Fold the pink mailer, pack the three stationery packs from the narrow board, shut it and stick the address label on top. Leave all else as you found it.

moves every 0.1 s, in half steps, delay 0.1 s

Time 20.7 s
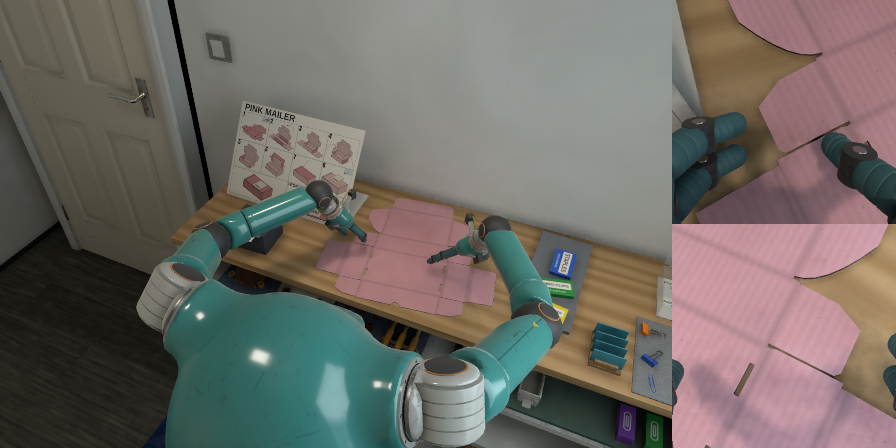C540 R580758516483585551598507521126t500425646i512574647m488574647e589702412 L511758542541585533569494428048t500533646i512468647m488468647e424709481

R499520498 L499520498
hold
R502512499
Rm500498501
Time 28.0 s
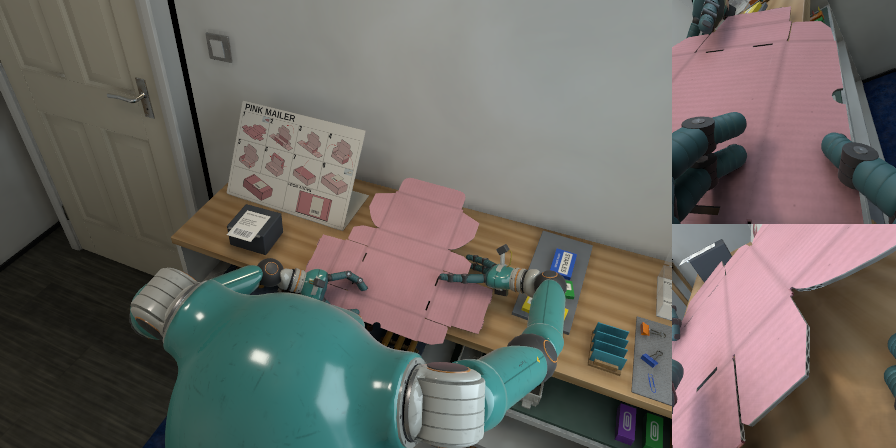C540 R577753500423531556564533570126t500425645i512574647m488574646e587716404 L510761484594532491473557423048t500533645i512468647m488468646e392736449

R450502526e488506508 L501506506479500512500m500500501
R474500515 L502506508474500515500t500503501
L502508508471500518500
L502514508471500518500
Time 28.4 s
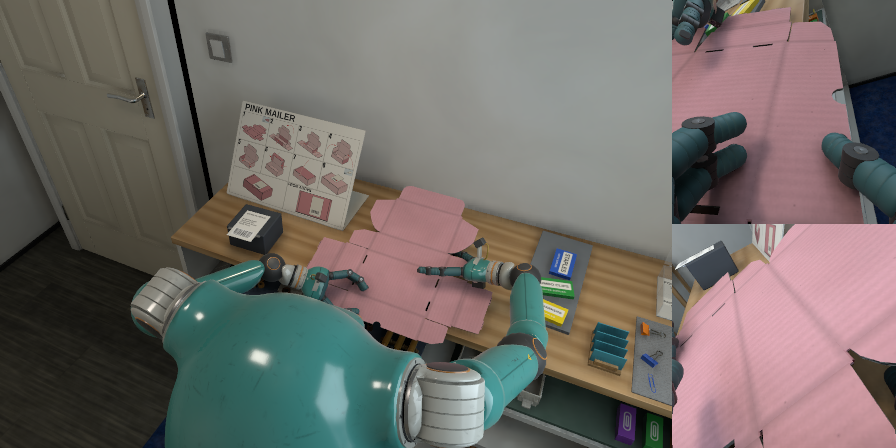C540 R565753507423531556564533569126t500425645i512574647m488574646e584717406 L510761485593535486470545416048t500533645i512468647m488468647e393734453

R499498503 L501518506471500518500
R505492511503500501500 L501526506471500518500
R509480515504498503500 L498530505471500518500
R507456501501492502500 L497532504481500516500
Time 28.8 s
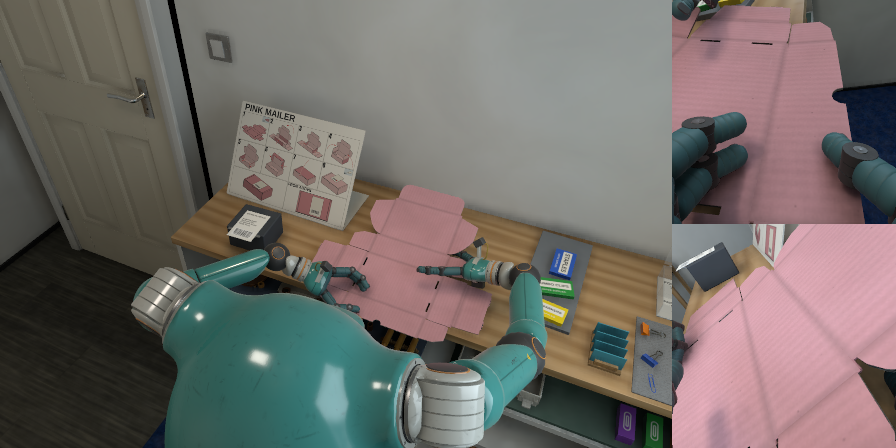C540 R564752507423530556564533570126t500425645i512574646m488574646e584717407 L511760486589540478466525409048t500533646i512468647m488469646e396730458

R503436483500482500500 L497532499492500511500t500502500m500499501
R505432469501474497500 Lt500501500
R503438463502468499500 Lt500499500
R499450456502468499500i500497501 Lm500499502
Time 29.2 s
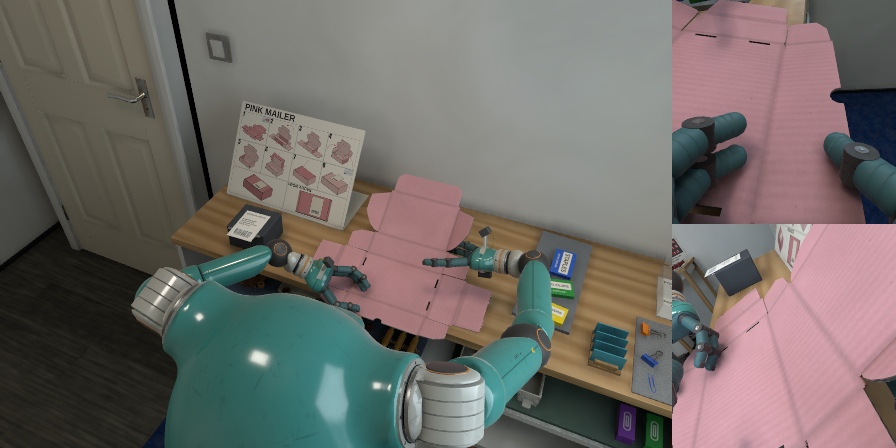C540 R565741503417529547555533577126t500425645i512576646m488574646e586712408 L511760486588541476466519408049t500535646i512468647m488468645e397729460

R491458449502470499500 Lt500499500
R482470438500478500500i500495502
R471480429500486500500i500494503e545528426 Lm500499503
R465494421i500494503 Lt500499500
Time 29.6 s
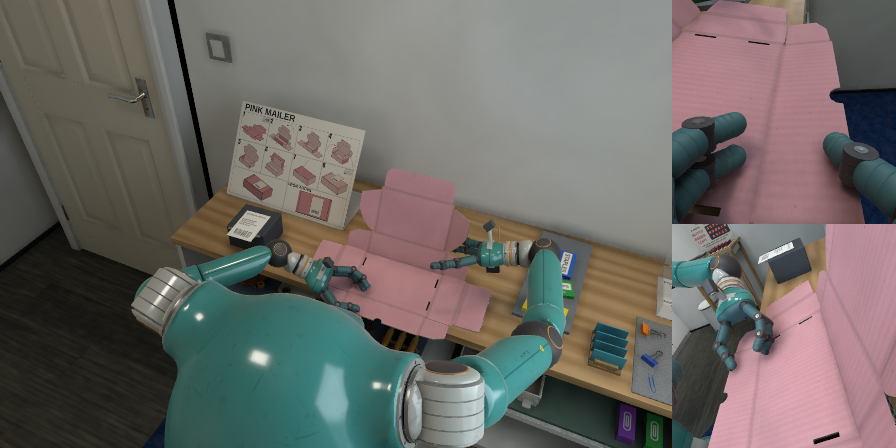C540 R564733494409529531540533586126t500425645i512577645m488575646e591710405 L511760486588541476466519408049t500534646i512468647m488468645e397730460

R460504419i500495502m500494503 L496532502t500499500
R461516426i500499500m500492504
R464524437i500502499m500491504 Lt500498500
R472530454501502502500m500491504
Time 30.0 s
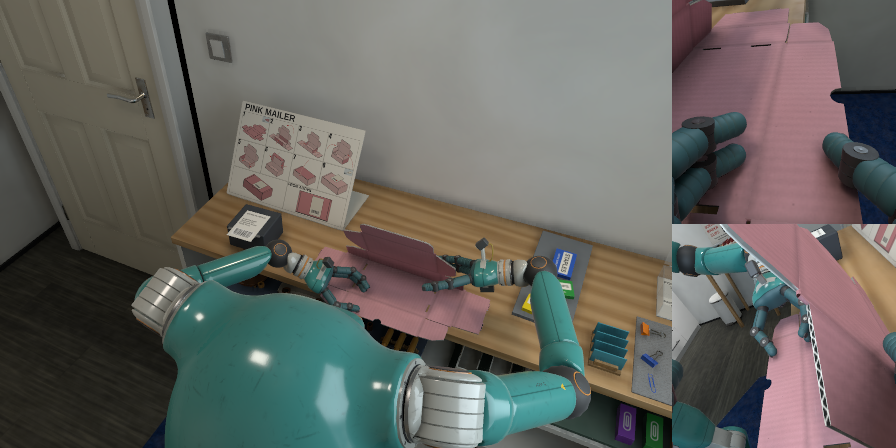C540 R556732477409529528537533587126t500425645i512571648m488580644e599718385 L511761486588541475466517407049t500534646i512468647m488467647e397730460

R478530466501508502500m500491503 Lm500500501
R487518482m500492503 Lt500498499
hold
R508490518498496501500m500492503
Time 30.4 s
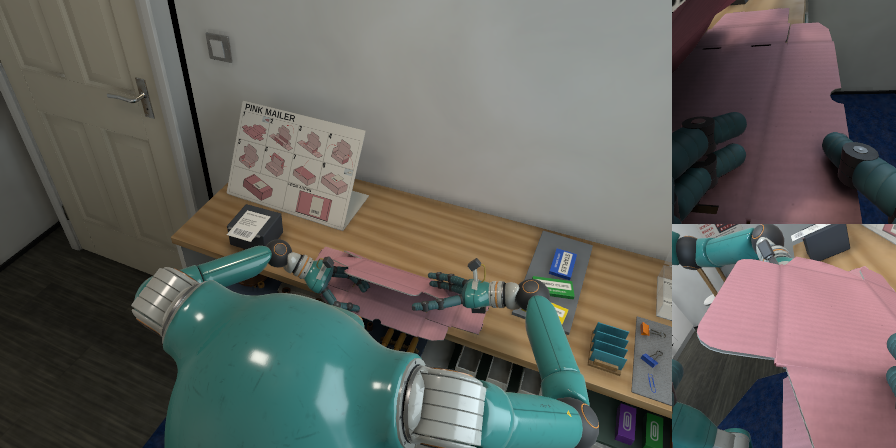C540 R551738467410529532541532586126t500425645i512573647m488575646e599723374 L511761486588541475466516407049t500534646i512468647m488467647e397730460

R520474539496492502500 Lm500501501
R533468562498492501500
R541472578497494499500 Lt500497500
R544482585499498498500m500499500
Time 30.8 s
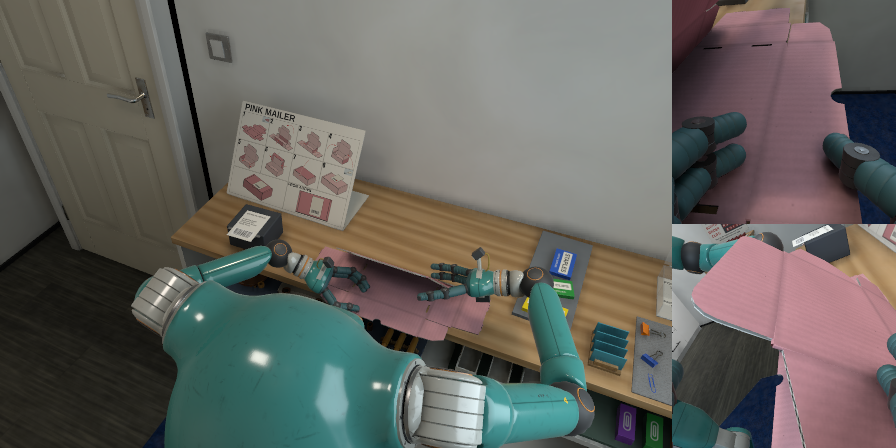C540 R553735472409528529537533587126t500425645i512573647m488570648e598719383 L511761486588541475466516407049t500534645i512468647m488467647e397730460

R544492590500502500500m500501500
R539510583500510500500m500502499
R536524576499518498500m500504499 Lm500501500
R542532551499520498500m500504499
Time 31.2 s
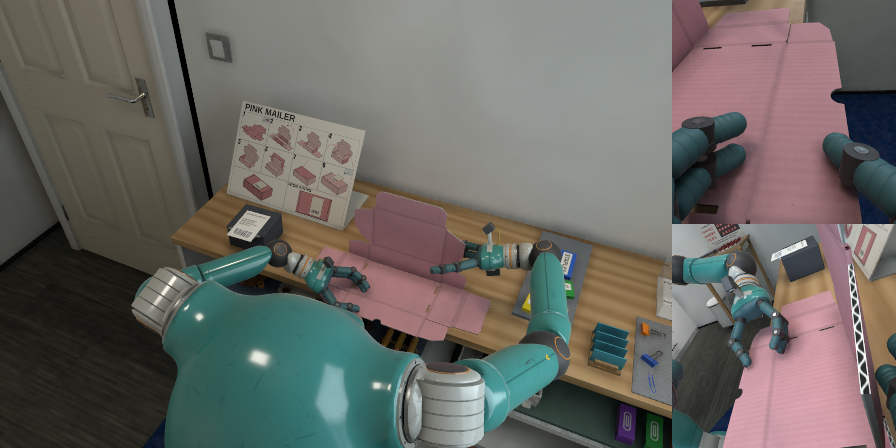C540 R562731489408528528537533587126t500425646i512573647m488569648e591710404 L511761486588541475466516407049t500534645i512468647m488467647e397730460

R549530525500518500500m500503499 L498528501t500496500
R546524505499518498500m500502499 L498510501m500502500
R540522497498518496500 L496488502
R531518490496522491500e541524432 L497470508499496507500
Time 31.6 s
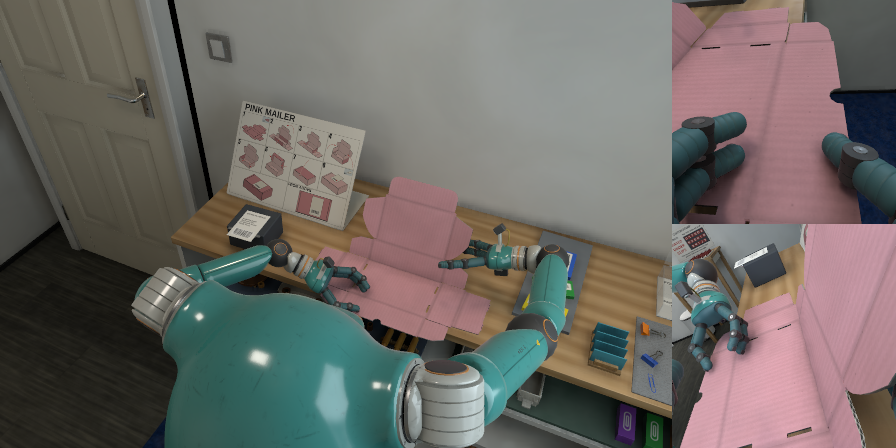C540 R571737497413528540548533581126t500425646i512573647m488573647e589708408 L511761486587541474465516408049t500533645i512468647m488467647e397729460

R519514484494528483500e549524411 L497460512500490509500t500501500
R508514479492528477500 L492468521498482514500t500502500m500499500
R504512480492528477500 L490478531496474520500m500499500
R500512487492526477500 L489486538494470520500t500502500
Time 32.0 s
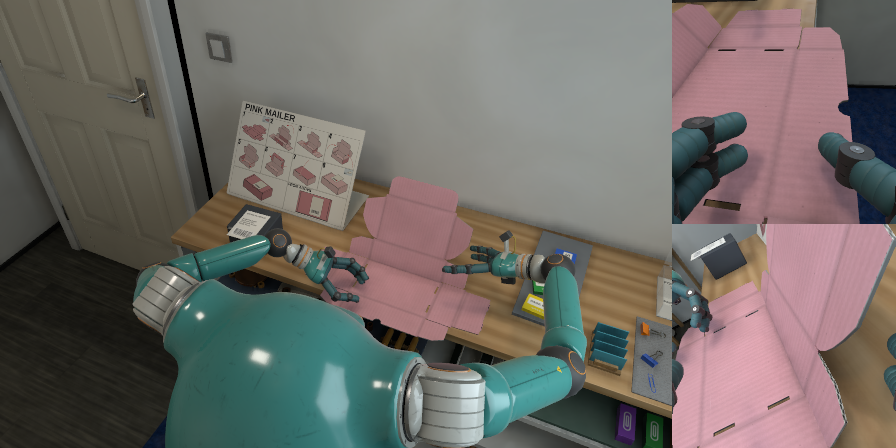C540 R578740496424538553564530570126t500425645i512573647m488574647e598712392 L510755488586547479469514406046t500531645i512468647m488469647e394723464

R499512489491526476500 L491490542495468522500
R497512493487526477500 L491494542495468522500
R494514496486526480500 L493496545494468520500
R491514500485526483500 L494498549491468519500
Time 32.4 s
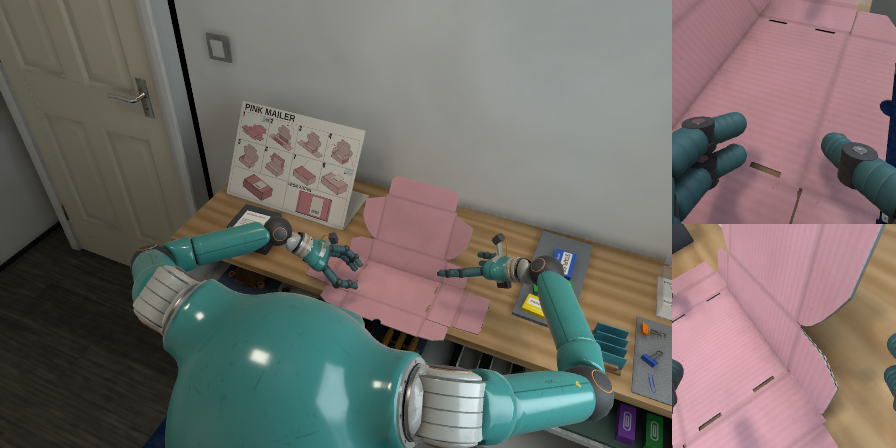C540 R578743493447556564583520552126t500425645i512573647m488574647e605709381 L508751498580561497492506401048t500533645i512468647m488468647e392714469

R489516501482528484500 L496498553491468518500
R488514503480528485500 L498498556491466518500
R487514506478526486500 L500500557491466518500
R486514507476526487500 L502500556490466516500
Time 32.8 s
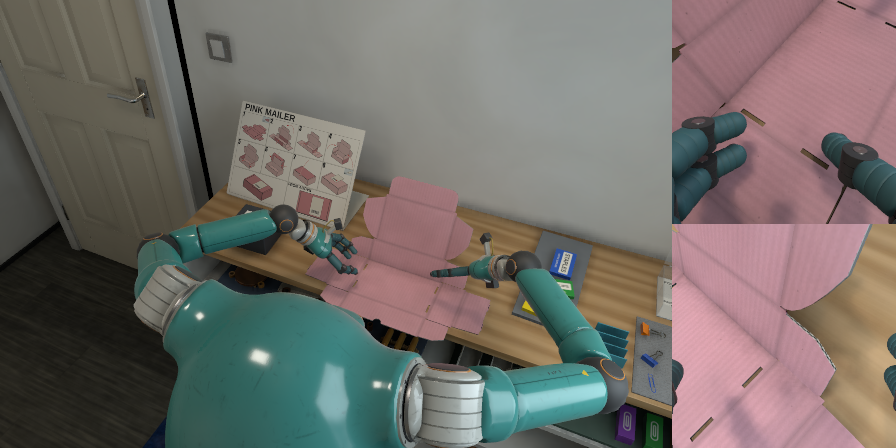C540 R577745493465567565593515534126t500425645i512573647m488574647e608702382 L507750508572569509512501401048t500533645i512468647m488468647e397710474

R486516507476528487500 L503500558490466516500e540482523
R486514509479526488500 L502500561490466516500
R486512509480522490500 L505498562491466513500
R490508507486514493500 L505500557491468513500
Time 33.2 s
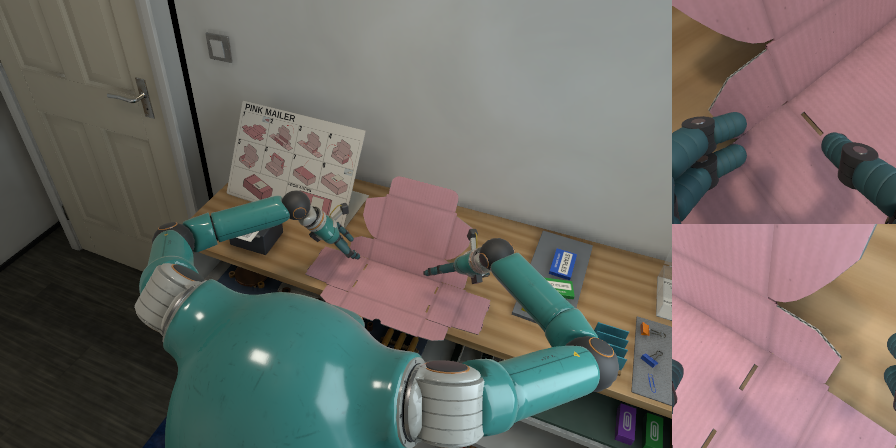C540 R574748495486581557599509511126t500425645i512573647m488574647e605699391 L507750522557579520539495408048t500533645i512468647m488468647e405707479

L503500549492474511500
L504500531494484507500
hold
hold
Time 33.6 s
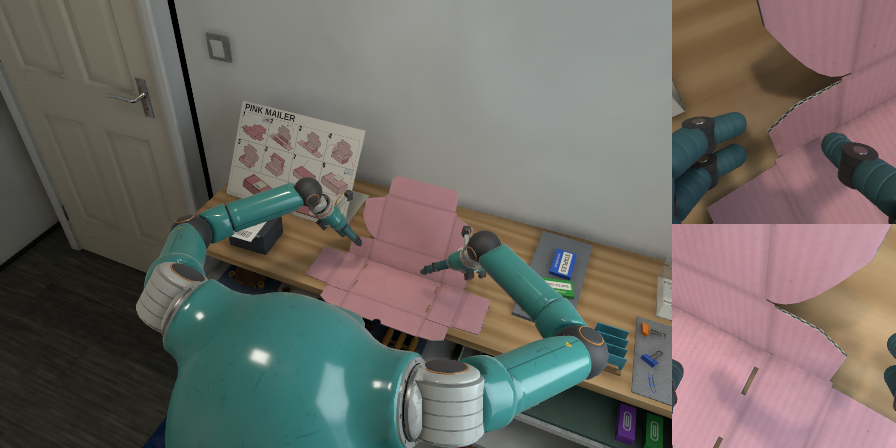C540 R573749496492585553600507505126t500425645i512573647m488574647e603699395 L508750532547585525556493417048t500533645i512468647m488468647e414704482

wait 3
L500502500
hold
hold
R496524497e500504500 L497522499500498500500
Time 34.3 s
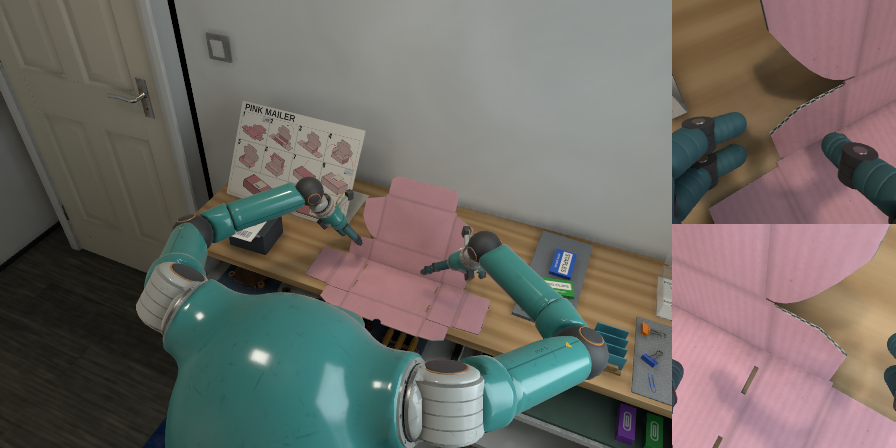C540 R573749496492584553600507505126t500425645i512573647m488574647e603699395 L508750532547585525556494418048t500533645i512468647m488468647e415704482

R494544496 L495540498
R496552495 L496548495
R496542497 L498538496
R497536495 L497534493
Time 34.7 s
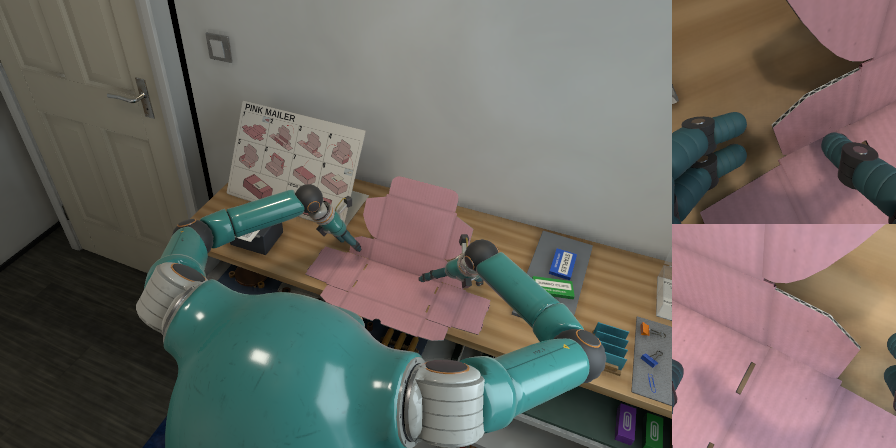C540 R572756495492585553600507505126t500425645i512573647m488574647e603701394 L507757532546585526557493418048t500533645i512468647m488468647e414708481

R495526489 L494528487
R486518471 L486520469
R479516450 L475520447
R472512436497500504500m500494502 L467518434m500502501e449508484
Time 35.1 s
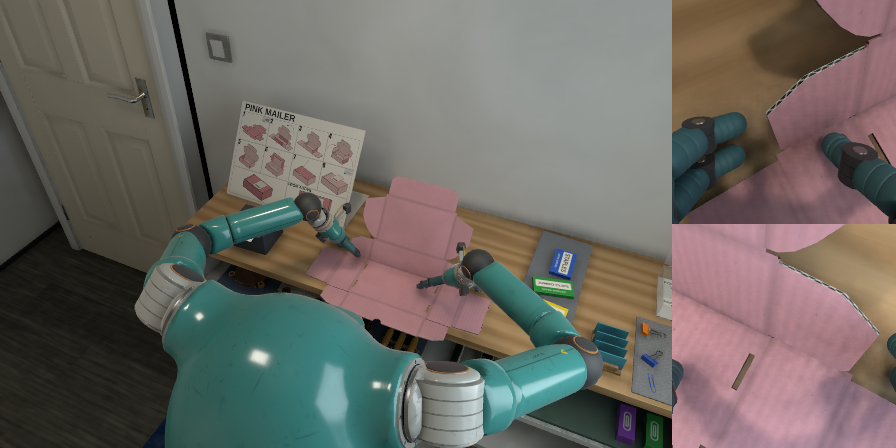C540 R571760493493584554600505506126t500425645i512573647m488579645e602704392 L506760530547584527557495418049t500533645i512468647m488467646e412710479

R469510433m500491504 L462518429494498501500e446506483
R471508438m500489505 L465518435
R477504451m500488505 L473514447494498501500m500503501
R489482476m500486506 L485492472
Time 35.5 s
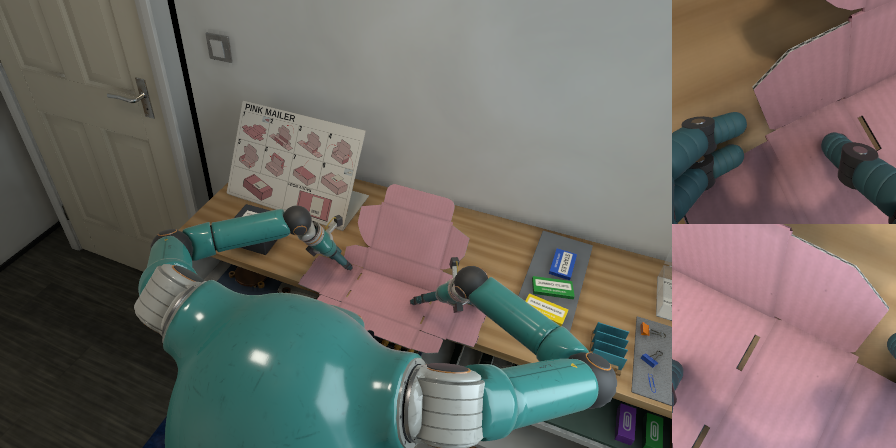C540 R565761480493584554600504507126t500425645i512573647m488581643e606705384 L500760517547584528557495418049t500533645i512468647m488466646e402711476

R500460500496500506500m500485506e510472502 L497468495494498501500m500504501
R504452509500498504500m500490503e511466504 L504456505495498503500
R501460497504496503500m500502499 L504458498494500505500t500499500i500501500
R493478466509490505500m500506498 L503476479487500515500m500499500
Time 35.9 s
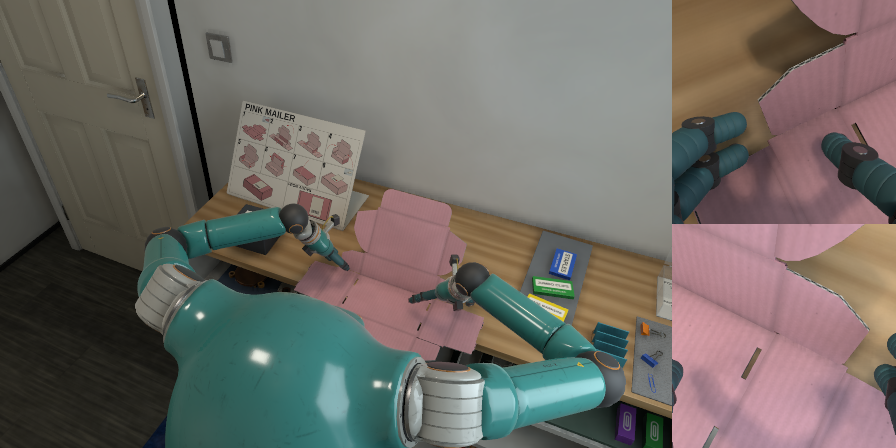C540 R564754478491584553600506507126t500425645i512573647m488567649e608701384 L499754514545585526558494419047t500533645i512468647m488469647e400708476

R488478442516480506500m500507498 L507478463482500524500
R483486426519474507500 L513486456480500529500
R479492422521472508500 L520494458481500531500
R473494420522470510500 L535498457484492527500
